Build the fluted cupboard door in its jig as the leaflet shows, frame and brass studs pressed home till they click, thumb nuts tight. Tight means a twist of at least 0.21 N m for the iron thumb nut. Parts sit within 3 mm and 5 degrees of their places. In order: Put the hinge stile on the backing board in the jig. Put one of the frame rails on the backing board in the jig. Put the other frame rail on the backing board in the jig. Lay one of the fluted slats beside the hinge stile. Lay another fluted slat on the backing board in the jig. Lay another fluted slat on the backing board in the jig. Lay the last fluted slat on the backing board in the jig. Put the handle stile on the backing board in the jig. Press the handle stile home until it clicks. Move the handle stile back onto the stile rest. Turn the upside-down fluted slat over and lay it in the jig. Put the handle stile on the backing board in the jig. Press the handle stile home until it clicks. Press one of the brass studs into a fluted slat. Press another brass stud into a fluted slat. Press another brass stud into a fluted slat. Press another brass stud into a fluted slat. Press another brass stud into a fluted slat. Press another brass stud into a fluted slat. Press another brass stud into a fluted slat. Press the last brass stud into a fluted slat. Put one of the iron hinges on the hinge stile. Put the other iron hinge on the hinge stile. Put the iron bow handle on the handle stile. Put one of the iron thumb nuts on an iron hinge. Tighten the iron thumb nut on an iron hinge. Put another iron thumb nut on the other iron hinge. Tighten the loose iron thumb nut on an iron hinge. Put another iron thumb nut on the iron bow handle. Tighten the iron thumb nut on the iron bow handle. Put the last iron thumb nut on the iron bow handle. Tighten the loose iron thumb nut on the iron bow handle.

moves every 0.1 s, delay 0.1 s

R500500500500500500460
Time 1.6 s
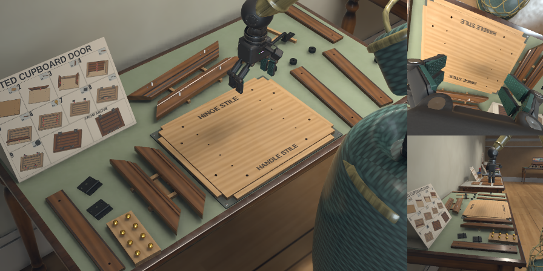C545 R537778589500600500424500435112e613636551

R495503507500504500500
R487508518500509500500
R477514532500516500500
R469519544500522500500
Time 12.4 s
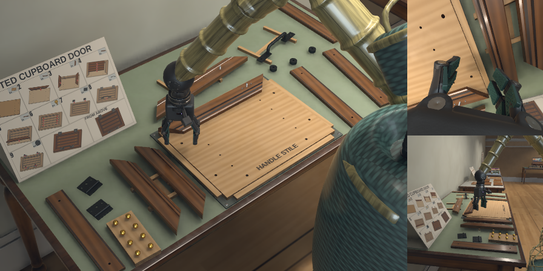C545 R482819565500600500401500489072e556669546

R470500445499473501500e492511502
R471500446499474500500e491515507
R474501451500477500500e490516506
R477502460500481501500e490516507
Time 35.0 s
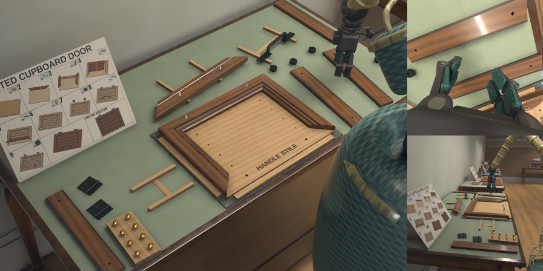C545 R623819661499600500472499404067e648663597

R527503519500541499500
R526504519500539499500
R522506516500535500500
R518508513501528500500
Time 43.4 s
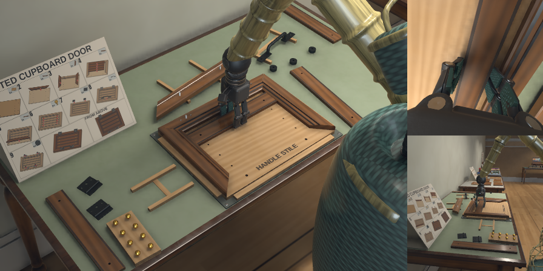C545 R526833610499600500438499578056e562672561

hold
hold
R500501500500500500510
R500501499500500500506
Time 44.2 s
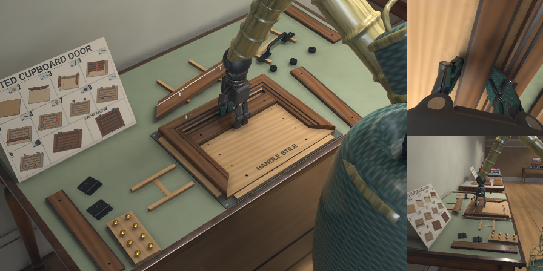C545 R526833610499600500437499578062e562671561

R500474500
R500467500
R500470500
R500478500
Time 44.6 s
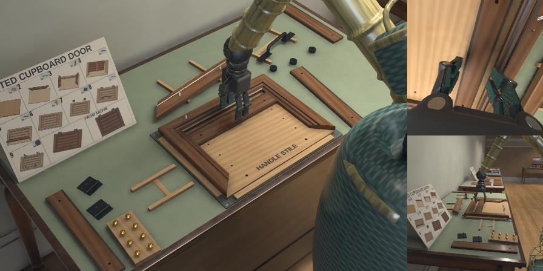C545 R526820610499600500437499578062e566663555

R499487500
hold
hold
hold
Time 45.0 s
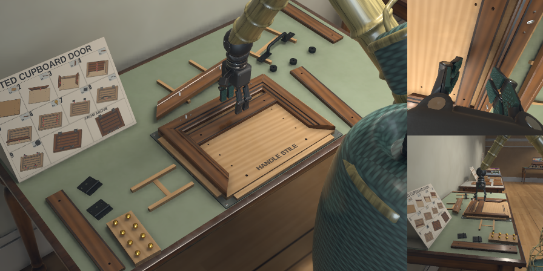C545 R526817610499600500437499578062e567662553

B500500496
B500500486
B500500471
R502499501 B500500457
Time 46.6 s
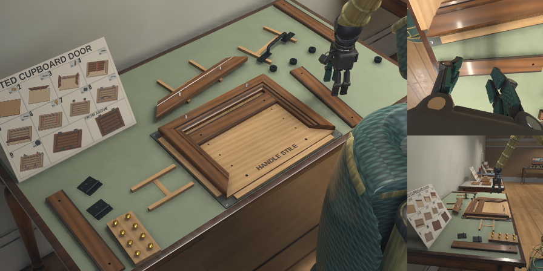C545 R610817633499600501480499598062e620662565

B534500500
B543500501
B544500501
B539500500
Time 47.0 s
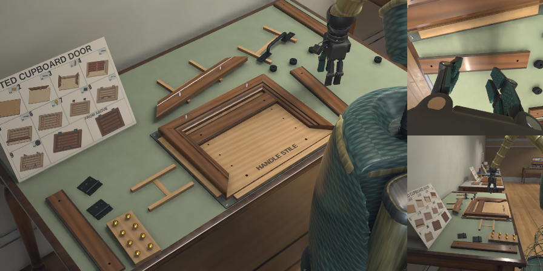C545 R605818651499600500480500598062e615662581

B528500500
B513500501
B504500509
B501500522
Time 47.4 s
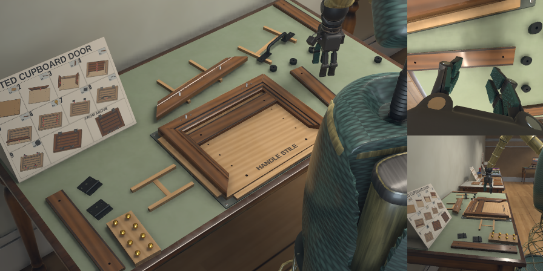C545 R602817657499600500479500598062e613662589

R497499500 B500500538
B500500551
R498500499 B500500561
B499500567
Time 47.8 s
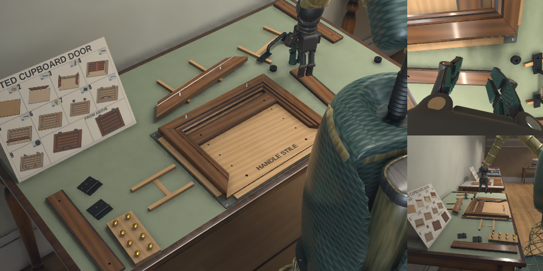C545 R575817655499600500465499594062e596662588

R499499499 B499500570
B500500569
B500500563
B500500554
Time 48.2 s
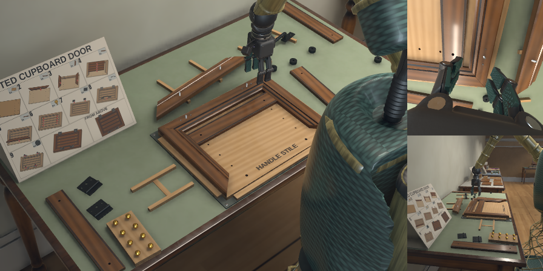C545 R539817644499600500447500585062e573662582

B500500541
R502500501 B500500527
B500500512
R502500501
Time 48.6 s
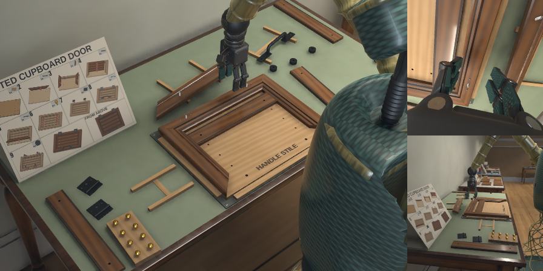C545 R525817637499600500440500580062e564662579

hold
hold
hold
R507500512500504500506
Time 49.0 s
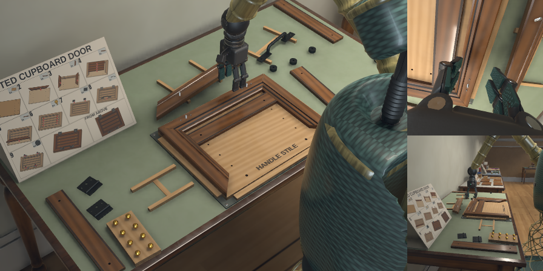C545 R525817637499600500440499580062e564662579

R516500525500509500500
R523500535500513500500
R527501541500515500500
R528501544500516500500
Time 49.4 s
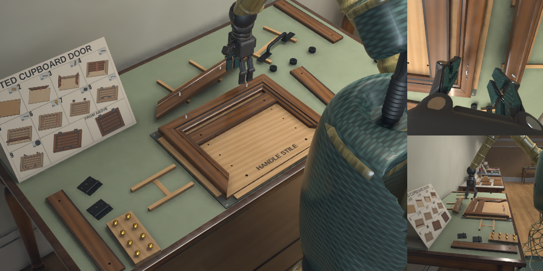C545 R534817651499600500455500589068e567664587

R529500546500516500500
R529500544500516500500
R528500544501516500500
R528500544501516499500
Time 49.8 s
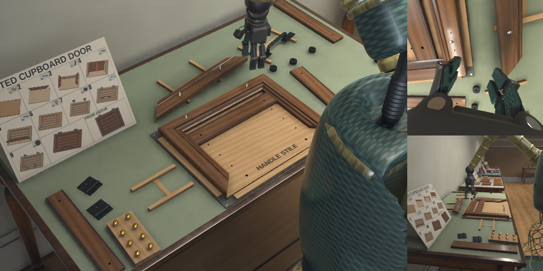C545 R547817671499600500478500598068e572668597

R528500545500516499500
R529500546500516500500e512514525
R529501545501516500500e513515525
R529501544501516500500
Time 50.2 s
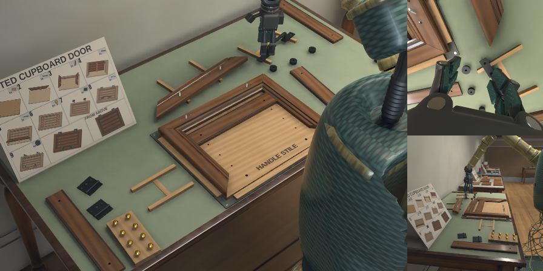C545 R560818691499600499503501600068e577675608

R528500544501516500500
R528500545501516500500
R528500545501516500500
R529500545500516499500
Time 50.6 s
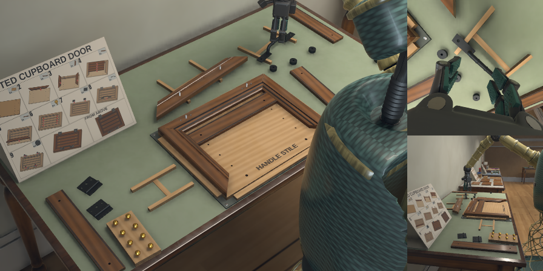C545 R573818711499600500527501596068e581684618

R528500544500516499500
R528500545501516500500
R529500545501516500500
R529501544501516500500
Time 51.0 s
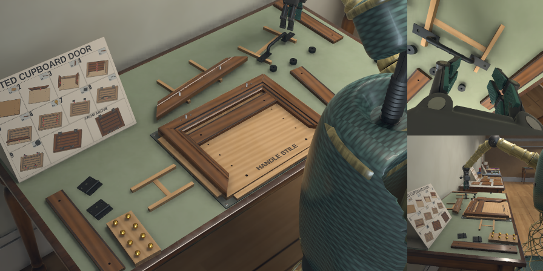C545 R586818730499600499550501587068e588696629

R528501544501516500500
R528502545501516500500
R528504544501516500500
R525509539501514500500
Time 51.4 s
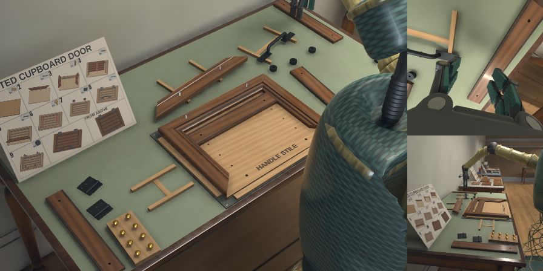C545 R598819750499600499569501572068e597713640

R520513532501512500500
R512516520502508500500
R506516510
R501511503501501500500
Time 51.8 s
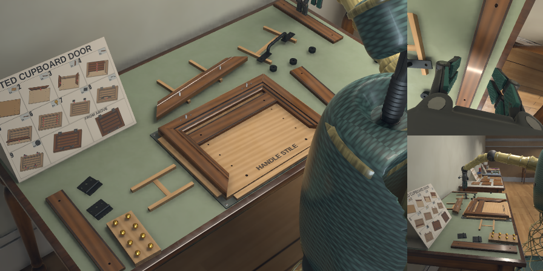C545 R605825760500600500578501563068e605728646

R501508500
R499505499
R499503499
hold
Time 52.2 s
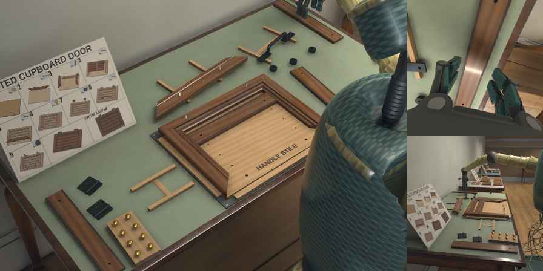C545 R605828760500600500578500562068e605730647

hold
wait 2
R499499499
hold
R499499499
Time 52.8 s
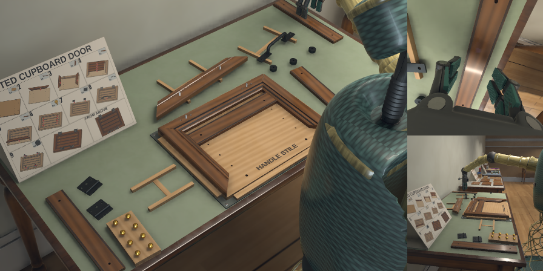C545 R605828760500600500578500563068e605730647

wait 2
R500499499
R500500499
R500507499
R499515499
R499519500
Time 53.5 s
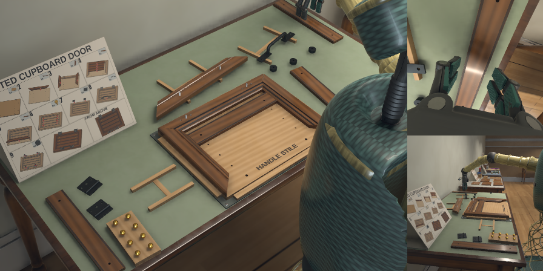C545 R605832760500600500578500563068e605732647

R499518500
R500512499
R499507499
R499502500
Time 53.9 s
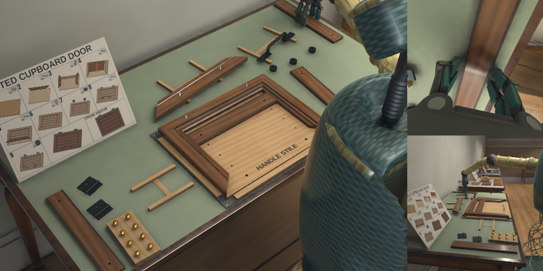C545 R604838760500600500578500563068e605736648

hold
hold
R500499499500500500476
hold
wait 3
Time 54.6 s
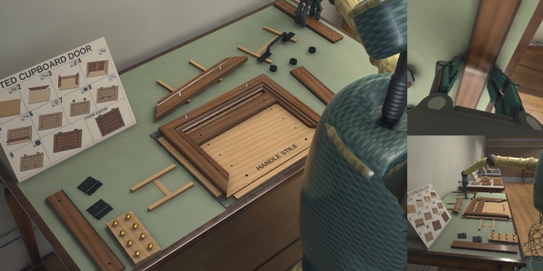C545 R605838760500600500578500563068e605737648

hold
hold
hold
R499497499
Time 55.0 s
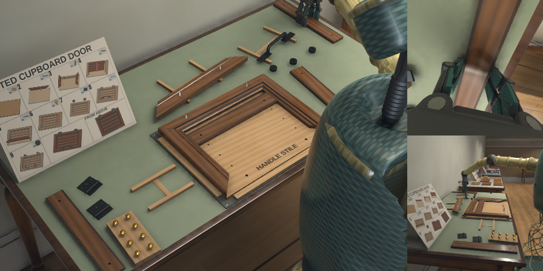C545 R605838760500600500578500563056e605737648

R499486499
R499472497500499500500
R495460487500496500500
R490457475500494500500
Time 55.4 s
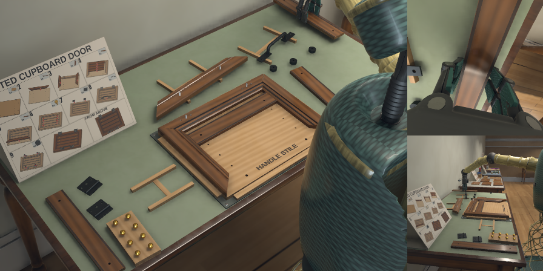C545 R604829758499600500576501565056e603726645

R485466462500491500500
R482479453500487500500
R481490449499486499500
R480496447499486499500
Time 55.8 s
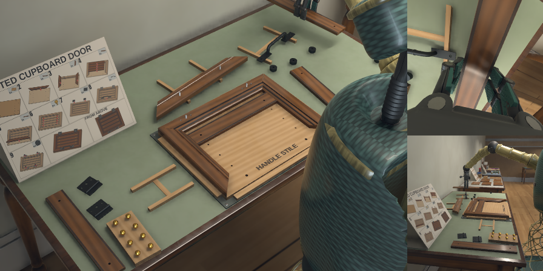C545 R596819739499600501564500577056e594702634

R479499446499486499500
R478499446499486500500
R478498447499486500500
R479499448499486500500
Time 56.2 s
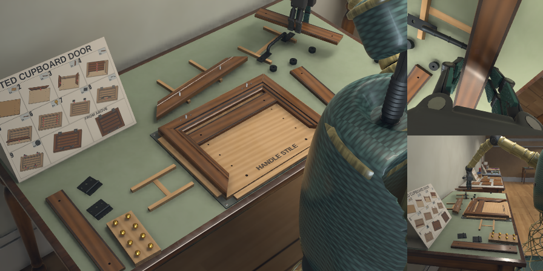C545 R587818717499600501546499589056e587685622

R480499447499486499500
R480499447499486499500
R479499447499486500500
R479499448499486500500
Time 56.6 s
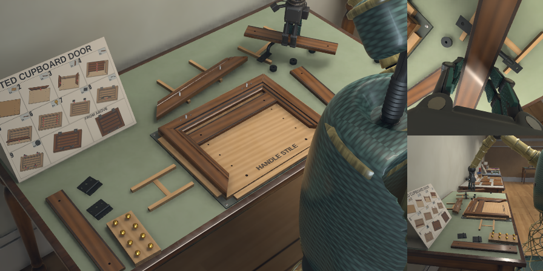C545 R578818694499600501526499596056e583673611

R480500448499486500500
R479500448499486500500
R479499448499486500500
R479499447499486500500
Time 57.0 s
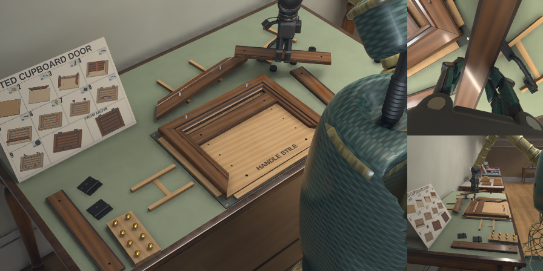C545 R569819671500600501505499600056e580665600

R480499448499486500500
R480499448499486500500
R479499448499486500500
R479499448499486500500
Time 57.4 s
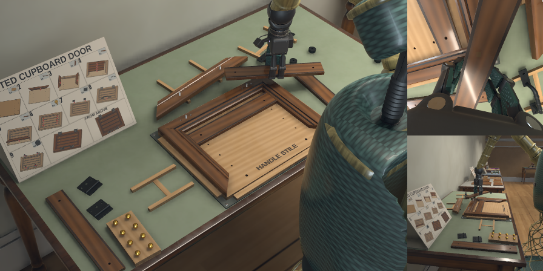C545 R559819648500600500483499599056e576658588

R480499449499486500500
R480499449500486500500
R480499448500486500500
R479499448499486500500
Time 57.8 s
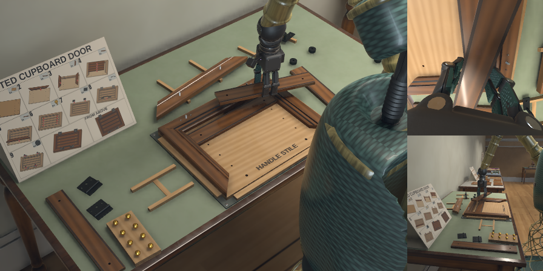C545 R550818626500600501462499593056e572653576

R479500449499486501500
R480501450499487501500
R482503453499488500500
R483505457499489500500e494499488
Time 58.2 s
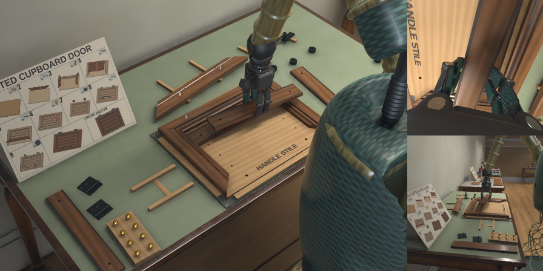C545 R542819604500600501445499583056e568651565

R487509469499492500500e497503502
R493512483499495501500
R497511494
R499507498
